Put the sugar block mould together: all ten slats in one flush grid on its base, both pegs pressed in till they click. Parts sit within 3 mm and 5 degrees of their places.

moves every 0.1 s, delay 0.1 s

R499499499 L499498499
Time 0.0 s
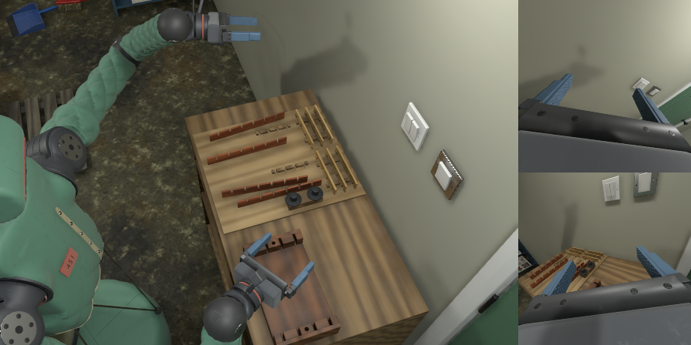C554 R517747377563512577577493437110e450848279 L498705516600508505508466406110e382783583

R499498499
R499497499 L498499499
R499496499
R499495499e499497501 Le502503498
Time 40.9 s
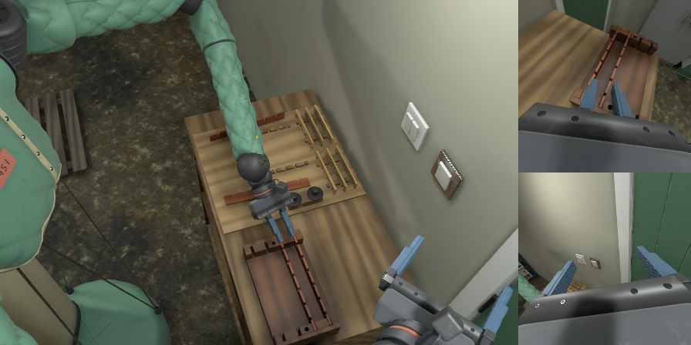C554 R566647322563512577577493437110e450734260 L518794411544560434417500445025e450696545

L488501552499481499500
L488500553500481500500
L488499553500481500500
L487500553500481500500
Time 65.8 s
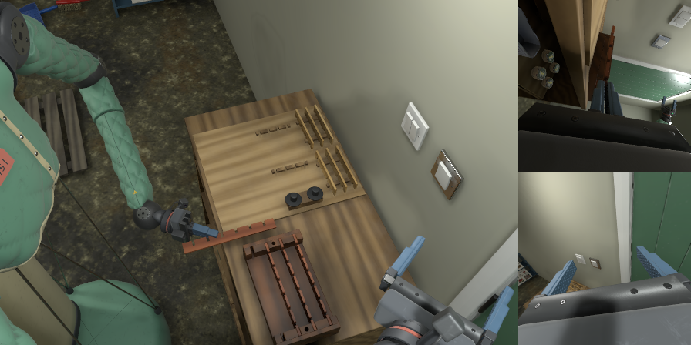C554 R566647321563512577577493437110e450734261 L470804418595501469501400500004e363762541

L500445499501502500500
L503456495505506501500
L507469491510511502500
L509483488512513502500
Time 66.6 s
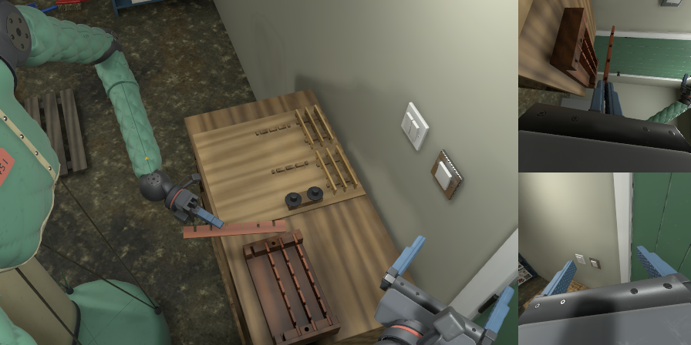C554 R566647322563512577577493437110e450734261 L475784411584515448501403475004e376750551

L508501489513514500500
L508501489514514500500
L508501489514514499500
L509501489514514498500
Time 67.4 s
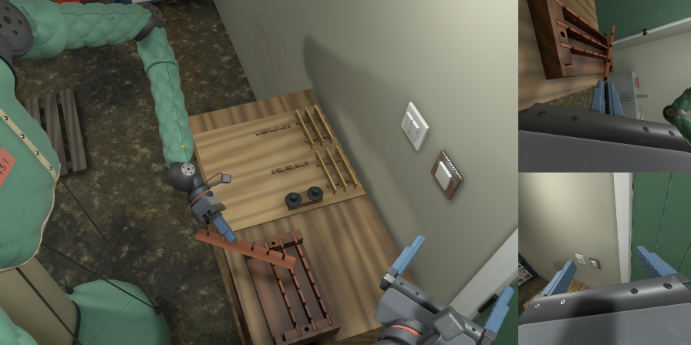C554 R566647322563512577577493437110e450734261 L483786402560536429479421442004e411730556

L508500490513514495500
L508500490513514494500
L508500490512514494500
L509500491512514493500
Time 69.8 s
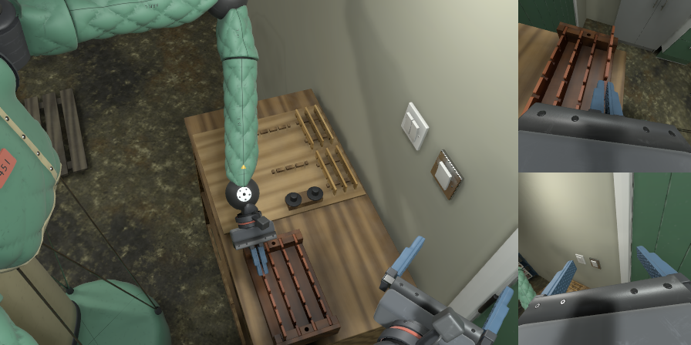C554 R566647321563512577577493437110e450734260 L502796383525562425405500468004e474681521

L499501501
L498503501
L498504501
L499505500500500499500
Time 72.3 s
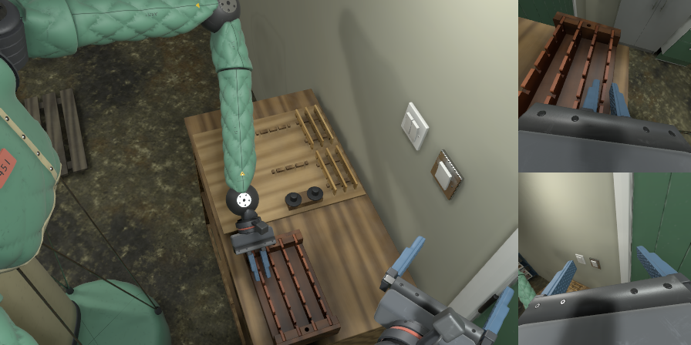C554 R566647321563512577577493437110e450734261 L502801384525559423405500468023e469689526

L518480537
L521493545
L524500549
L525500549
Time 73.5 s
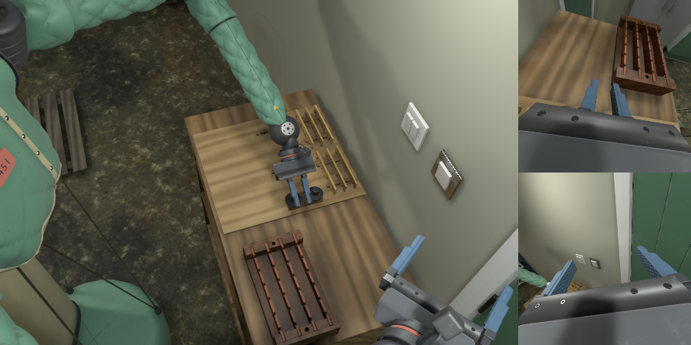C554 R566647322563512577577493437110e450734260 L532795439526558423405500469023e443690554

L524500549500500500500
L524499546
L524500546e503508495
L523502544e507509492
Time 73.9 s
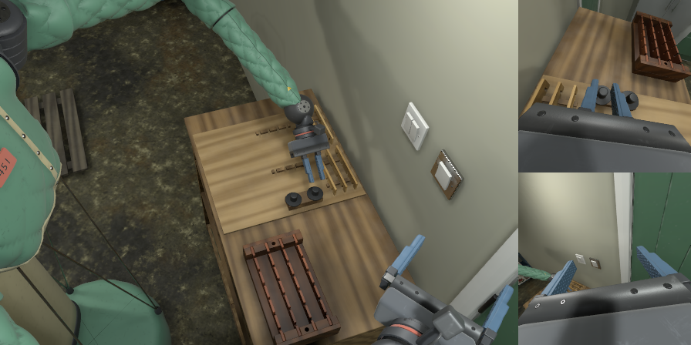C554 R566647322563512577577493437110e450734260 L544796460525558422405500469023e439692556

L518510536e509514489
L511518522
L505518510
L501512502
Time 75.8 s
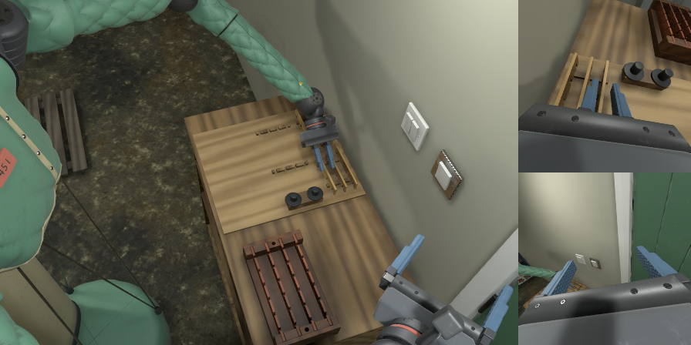C554 R566647322563512577577493437110e450734260 L553807475526558422405500469023e441700552

L499505499
hold
hold
L498498499501500500476
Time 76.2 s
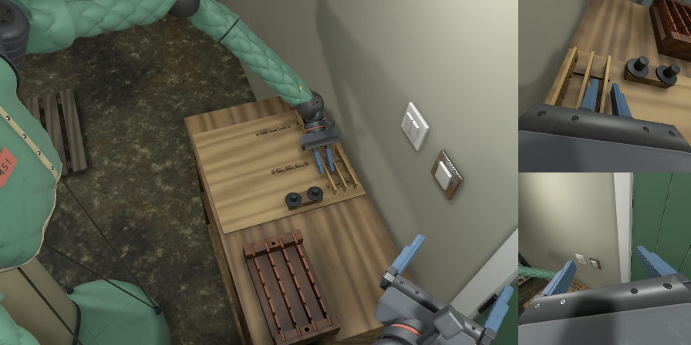C554 R566647322563512577577493437110e450734260 L553810475526557422405500469023e441703551

hold
hold
hold
L499497500
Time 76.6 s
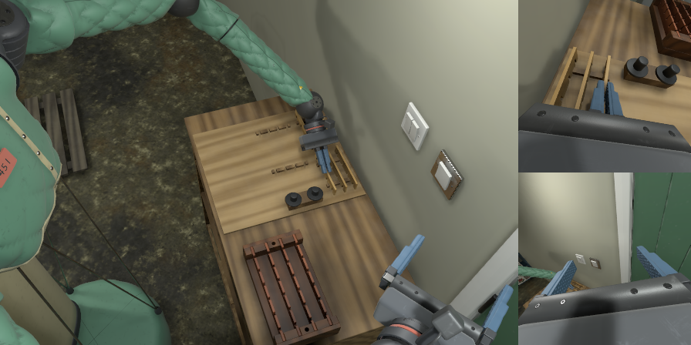C554 R566647322563512577577493437110e450734260 L552810475525557422405500469004e441703551

L499488500
L499477499
L499463496500499500500e504481504
L498454491500497500500e501474508
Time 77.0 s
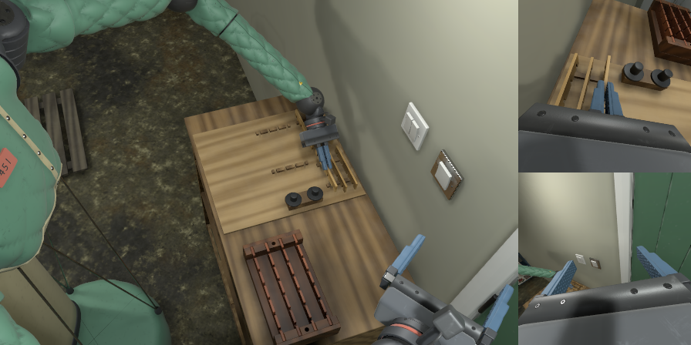C554 R566647322563512577577493437110e450734260 L553804475526558422405500468004e440700553

L496458479500492500500e501476507
L493470465500487500500e504482503
L492482456500483500500e509488497
L492493453500482500500e516493490
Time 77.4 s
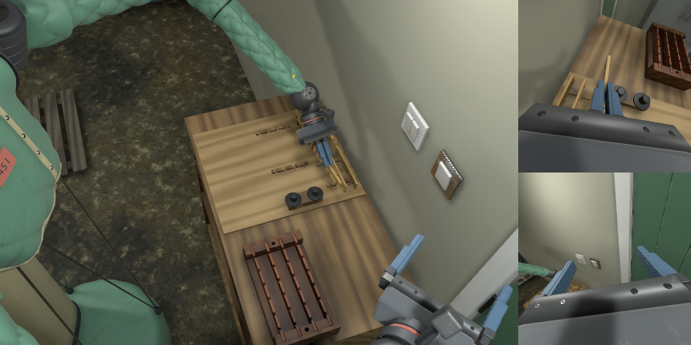C554 R566647322563512577577493437110e450734260 L550789462539558428412500452004e439686558

L492497453499482499500e523493484
L491499452500481499500e529491479
L491499455501481500500e532492475
L491497455500482500500e535495470
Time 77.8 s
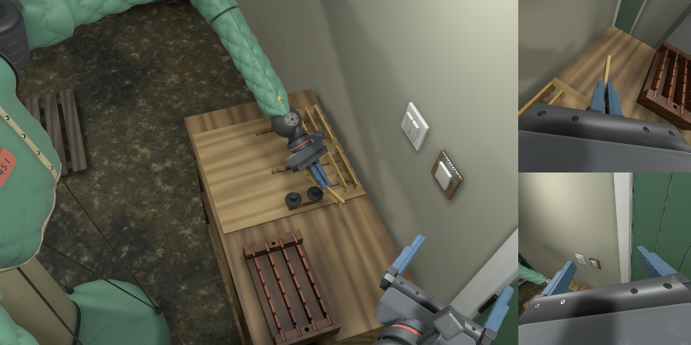C554 R566647322563512577577493437110e450734261 L547789442557557441429500430004e448682552

L490498455500482500500e536497467
L490499456500481500500e535505464
L490498455500481500500
L490498456500482500500
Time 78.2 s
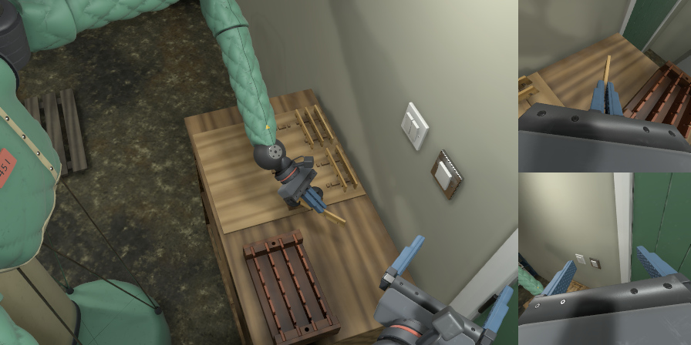C554 R566647322563512577577493437110e450734260 L543789426570557457447500415004e458681542

L489499456500481500500
L489499457500481500500
L489498456501481499500
L488498456501481499500
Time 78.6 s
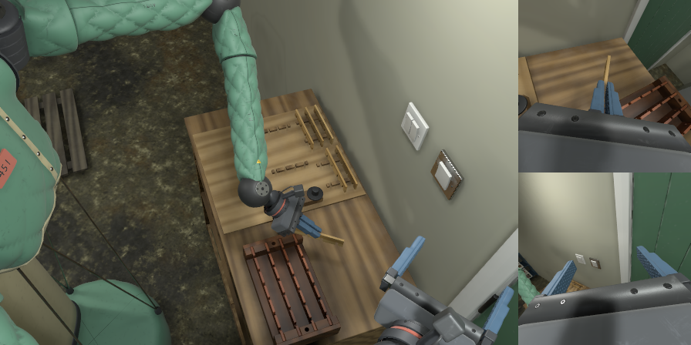C554 R566647321563512577577493437110e450734260 L539789407579558477472499404004e469688526

L489498458500481500500e523526444
L488499457500481500500e521526440
L488499457500481500500e517528439
L487499457500482500500e512530439
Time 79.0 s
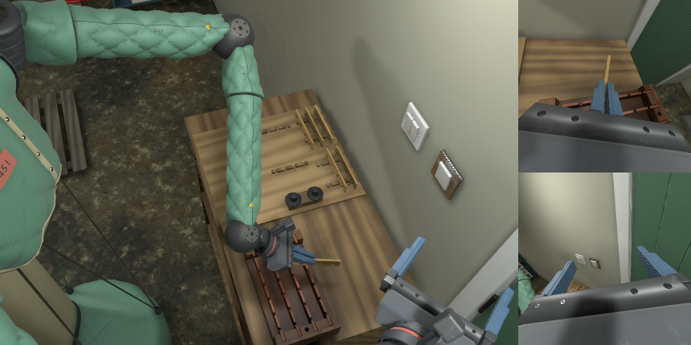C554 R566647321563512577577493437110e450734260 L533789385582558503504500400004e480702497

L487498458500482499500e509529438
L488500460500482499500e505528440
L490509468500486500500e501526448
L492517479500491500500
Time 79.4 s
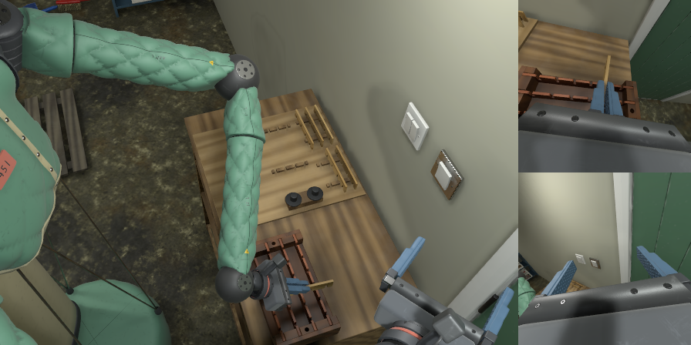C554 R566647321563512577577493437110e450734261 L529790370579558521526500404004e482711479

L496516491500496499500
L498512498
L500506502499500500500
hold
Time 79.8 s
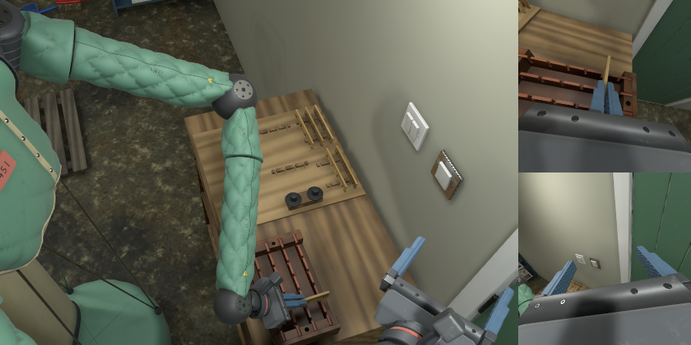C554 R566647321563512577577493437110e450734261 L527796366578557526532500405004e480718469

hold
hold
hold
hold
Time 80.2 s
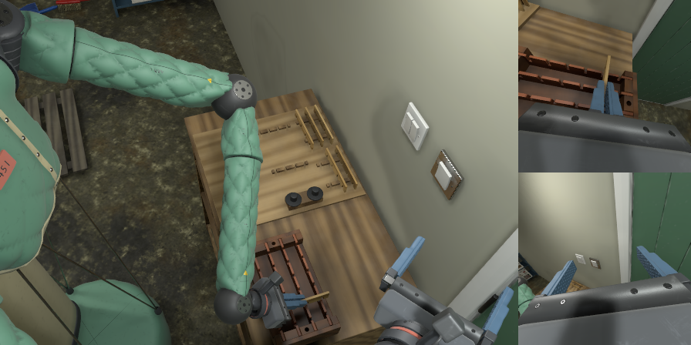C554 R566647321563512577577493437110e450734261 L527797366578557526532500405004e480718469

L498498502
hold
hold
L499499501
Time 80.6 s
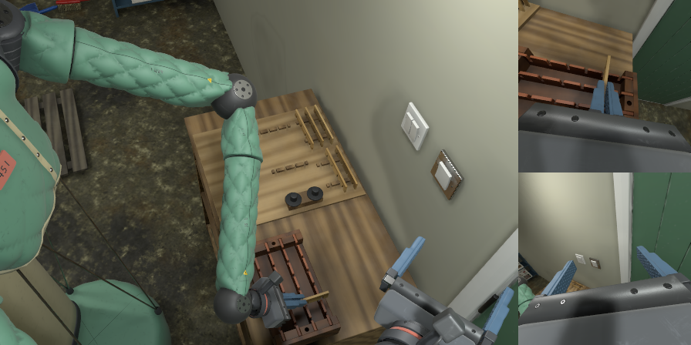C554 R566647321563512577577493437110e450734261 L527797366578557526532500405004e480718469

hold
hold
L498500501
L498502502501499500500
L498504502
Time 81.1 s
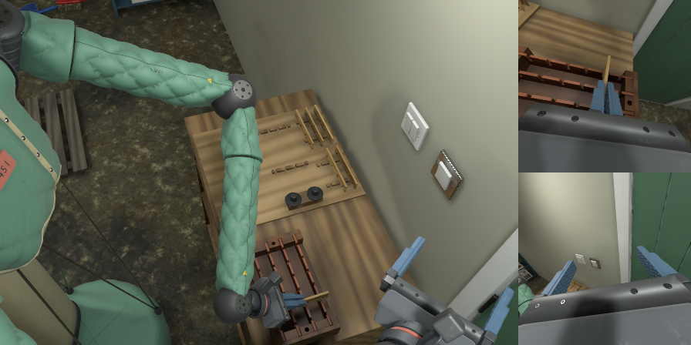C554 R566647321563512577577493437110e450734261 L527798366578557526532500405004e480719469

L498505501
L499506500
L499508500
L499508501
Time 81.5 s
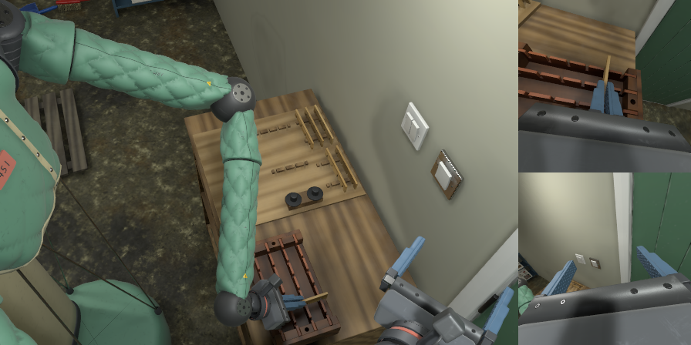C554 R566647321563512577577493437110e450734261 L527800366577557527533501405004e479720468

L499507501
L499507501
L498508501
L499507501
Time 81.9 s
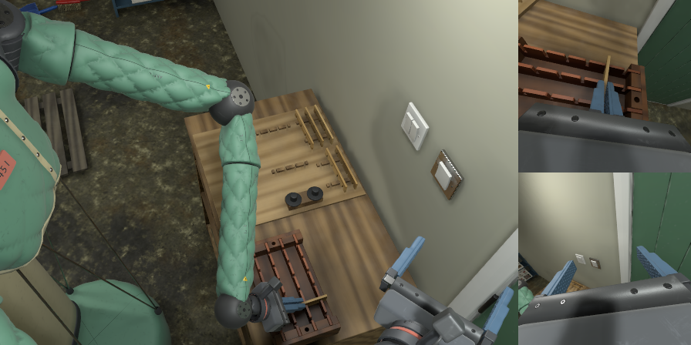C554 R566647321563512577577493437110e450734261 L527804366577557527533501405004e478722467

L499504501
L499501501
hold
hold
L499499501500500500516
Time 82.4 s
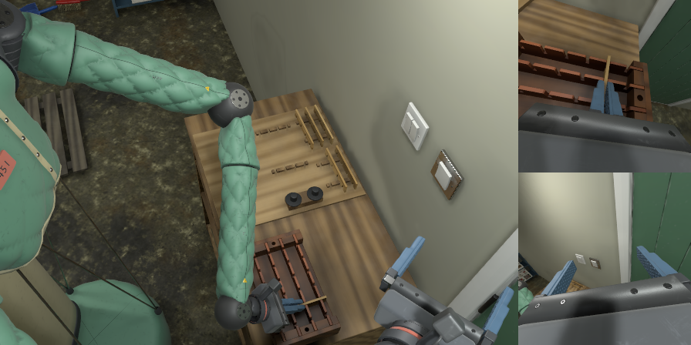C554 R566647321563512577577493437110e450734261 L527806366578557527532501405004e478723467

hold
hold
hold
L499492500
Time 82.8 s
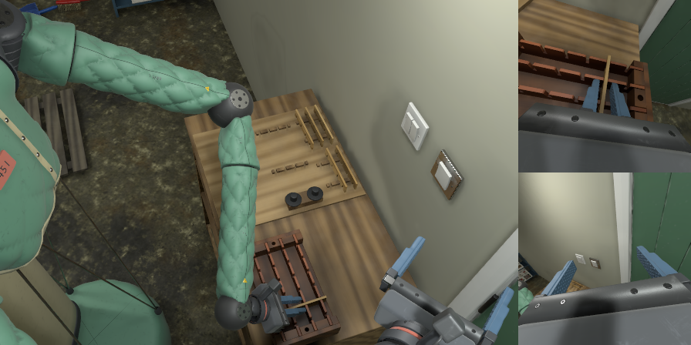C554 R566647321563512577577493437110e450734261 L527806366577557527532501405020e478723467

L499483501
L500475508499502500504
L500469521499506501500
L502474536499510502500e505470545
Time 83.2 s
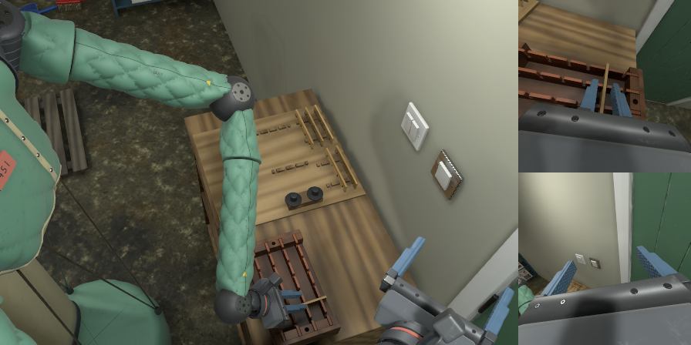C554 R566647321563512577577493437110e450734261 L527799368578558525530500405024e479720470

L503487546499513503500
L504497551499515503500
L503500550500515503500
L503500552500515503500
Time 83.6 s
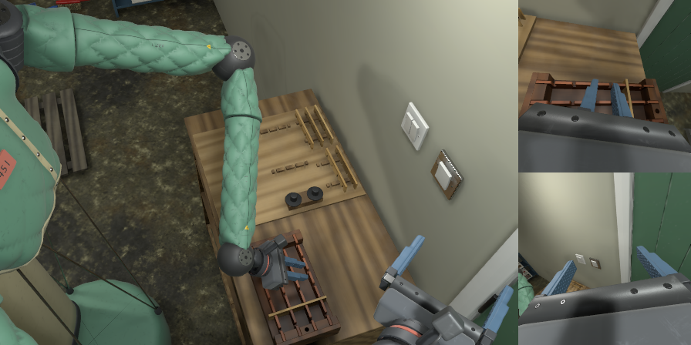C554 R566647322563512577577493437110e450734261 L529795387579561509511500401024e479708493

L502500550500515504500
L502500552500515504500e481472552
L503500552500515503500e480470549
L503500552500516503500
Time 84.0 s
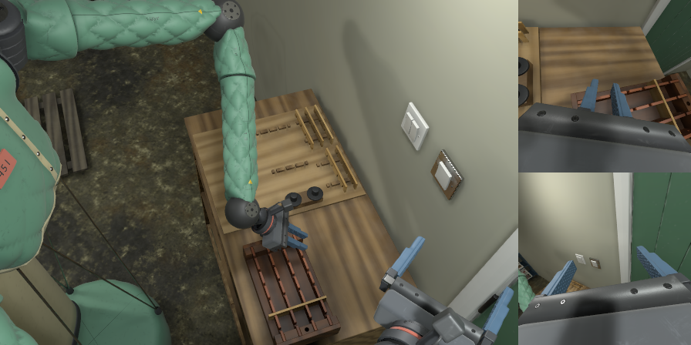C554 R566647321563512577577493437110e450734260 L531795409576565492489500401024e471697518

L502501552500515503500
L502499553500515502500
L501499552500515501500
L502500553501516501500
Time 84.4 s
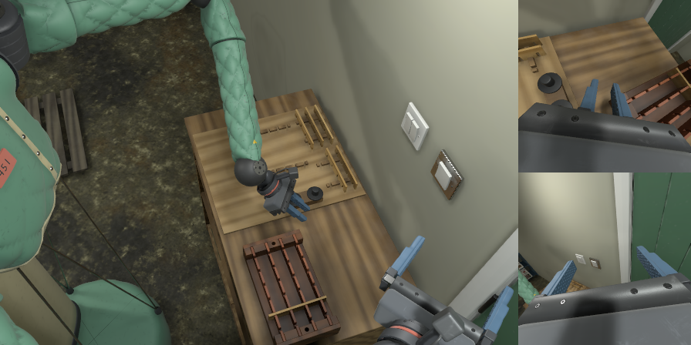C554 R566647321563512577577493437110e450734260 L533795434569567474464500407024e457683543

L502500552501516501500
L502499552500515500500
L502499550499515499500
L502500552499515499500
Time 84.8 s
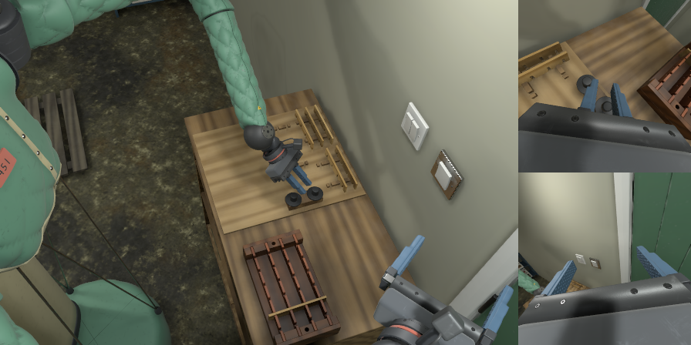C554 R566647322563512577577493437110e450734261 L534796456561568459444500417024e444676557

L502499551499515499500
L501498550498515498500
L501498551498515498500
L501499552498515498500
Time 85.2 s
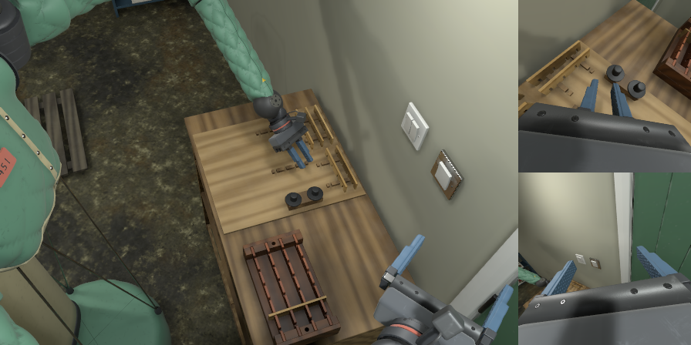C554 R566647322563512577577493437110e450734261 L535796475553565446429500430024e434675564

L501499550497515498500
L501499550497515498500
L501498549497515498500e497514499
L501498550497515498500e503512496
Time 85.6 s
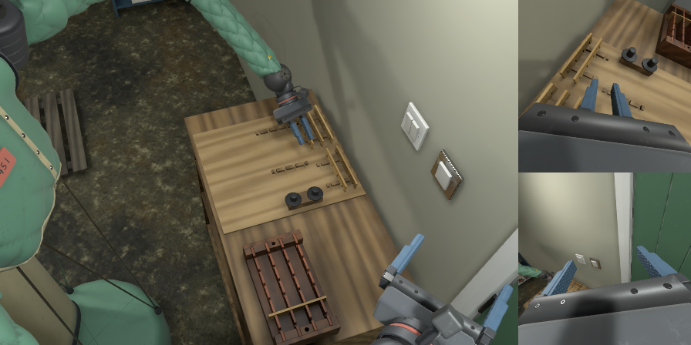C554 R566647322563512577577493437110e450734260 L537796500540561432414500450024e422681570

L501498549497515498500e508513493
L500504543498513499500e515517489
L500513529498509500500e519520485
L499519517499506500500e518522484
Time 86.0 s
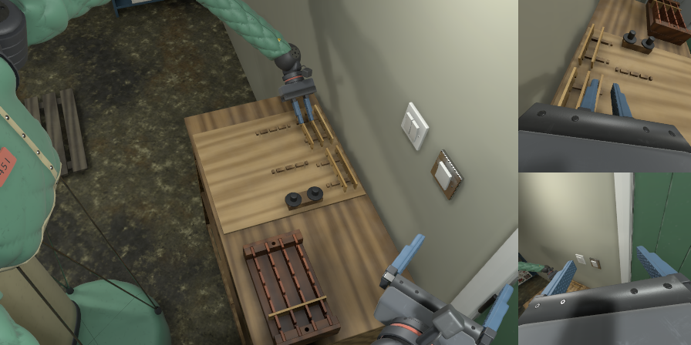C554 R566647322563512577577493437110e450734260 L538799519527558423406500467024e424686568

L499516506e516518486
L499509501
hold
hold
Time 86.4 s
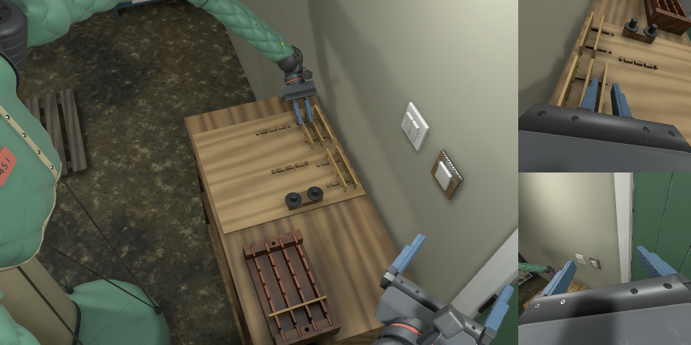C554 R566647322563512577577493437110e450734260 L538804521525558422405500469024e426690566

hold
hold
hold
L499499498
L499498497
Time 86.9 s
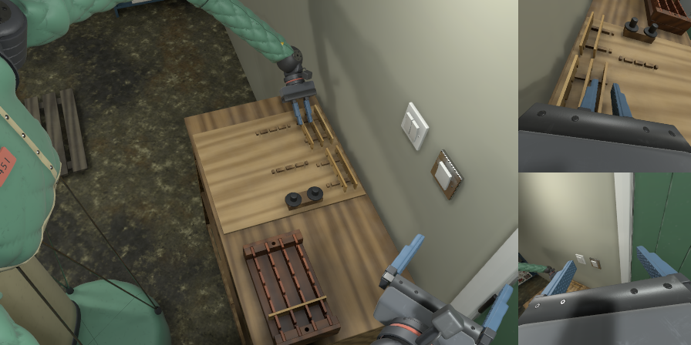C554 R566647322563512577577493437110e450734260 L538804521525558422405500469024e426690566

hold
hold
hold
L499505499
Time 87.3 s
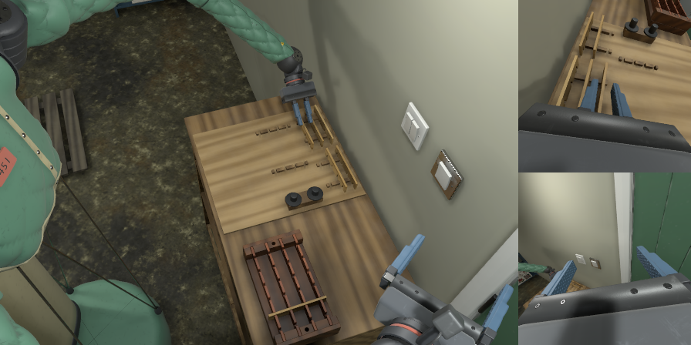C554 R566647322563512577577493437110e450734260 L538804520525558422405500469024e426690566

L499512499
L499513499500500499500
L499510499
L498505500
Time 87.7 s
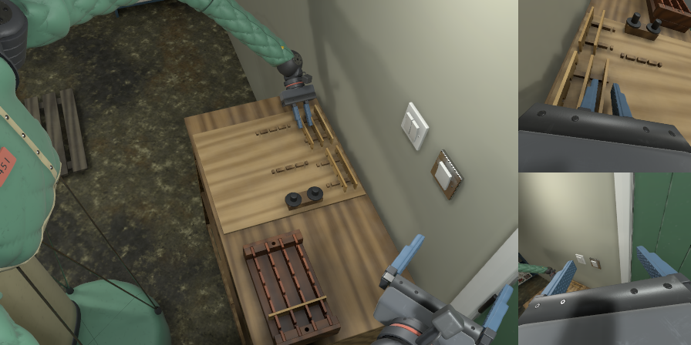C554 R566647322563512577577493437110e450734260 L538809520526557422405500469024e427694564

hold
hold
L499498498500500500476
hold
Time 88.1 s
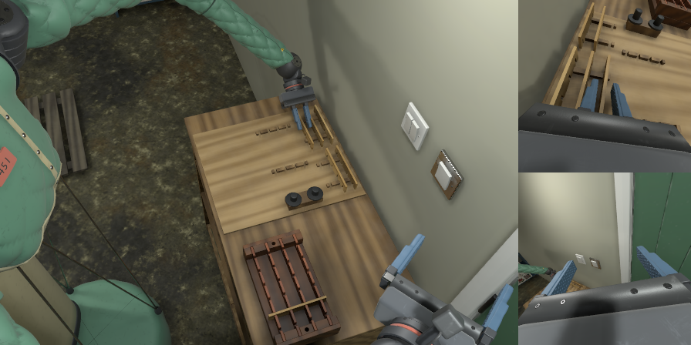C554 R566647322563512577577493437110e450734260 L538810520526557422405500469024e427694564

L499498499
hold
hold
hold
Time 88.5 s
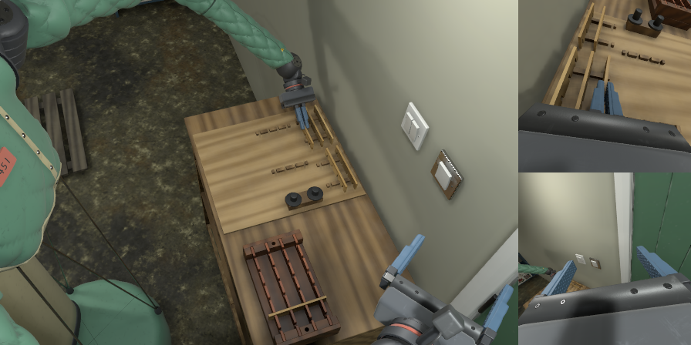C554 R566647322563512577577493437110e450734260 L538810520526557422405500469004e427694564

L499493499
L499483499
L499470498
L499456495500499500500e496476508
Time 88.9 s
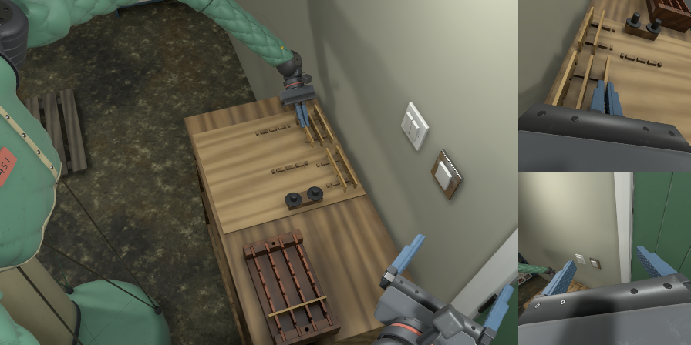C554 R566647322563512577577493437110e450734260 L538806520526557422405500469004e426693565

L498455484500495500500e493475510
L497463470499491500500e490482509
L496476458499488499500e494492505
L497488451498486499500e498500501
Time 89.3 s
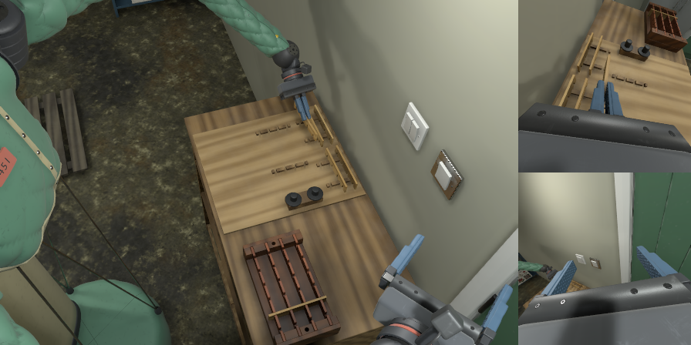C554 R566647322563512577577493437110e450734260 L537790511533557425408500460004e420681571

L497496448498485499500e501508498
L497499447498484499500e504512496
L497498448498484499500
L496497448499484499500
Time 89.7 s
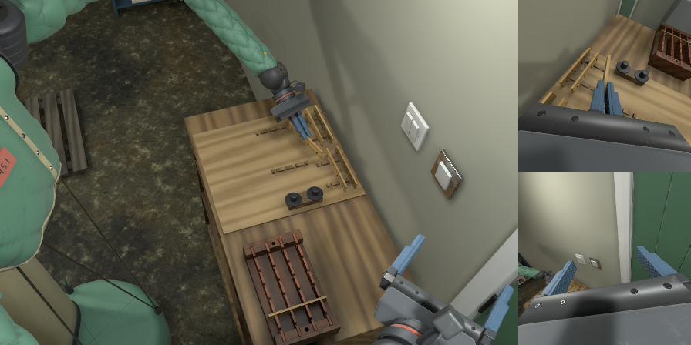C554 R566647322563512577577493437110e450734261 L536789487552554434422500438004e417683572

L495497448499484498500
L496497449499484498500
L496499449499484499500
L496499449499484499500
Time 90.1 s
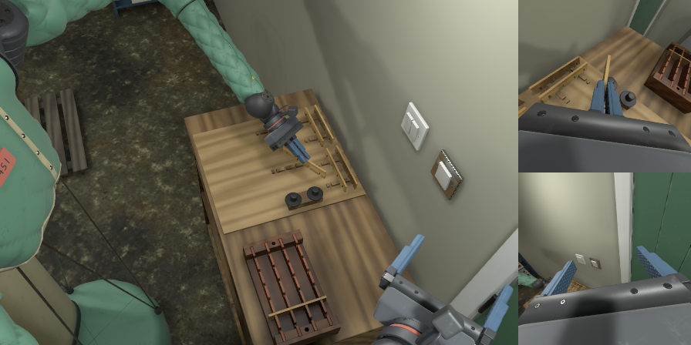C554 R566647322563512577577493437110e450734261 L534788468566553446436500423004e417691570

L496499449500484499500
L495498449500484499500
L495497449500484500500
L495498449500484500500
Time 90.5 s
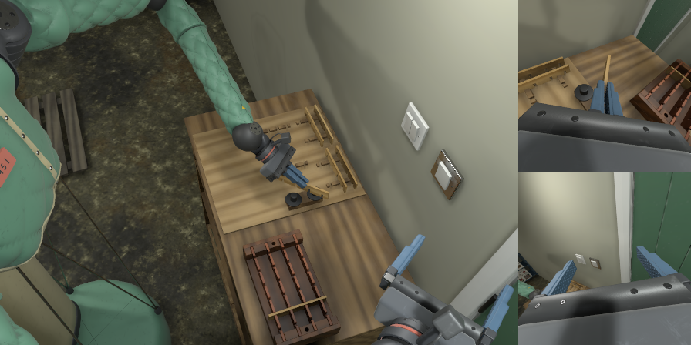C554 R566647322563512577577493437110e450734261 L532788446577552462456500410004e422706562

L495499450501484500500
L494499449501484500500
L495499450500484501500
L494499450500484501500
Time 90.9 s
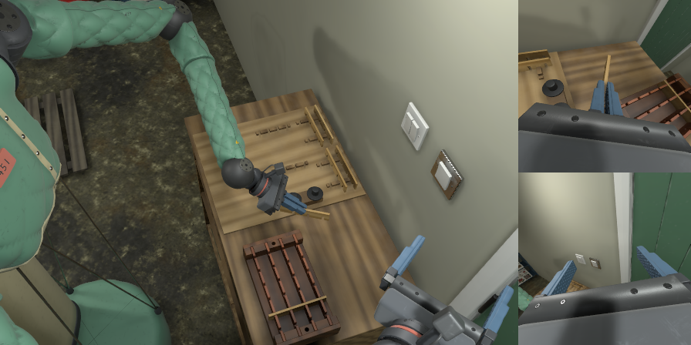C554 R566647322563512577577493437110e450734261 L530788425583553481478500402004e433721547

L494499451501484501500
L493499451500484502500
L493499449500483502500
L493498451500484501500
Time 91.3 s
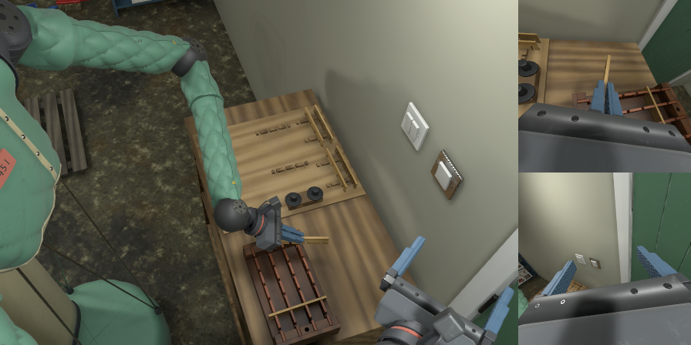C554 R566647321563512577577493437110e450734261 L528789403583555501502500400004e444736525

L492499452500484501500
L493500453500484502500
L493505458500486502500
L495514471500491501500
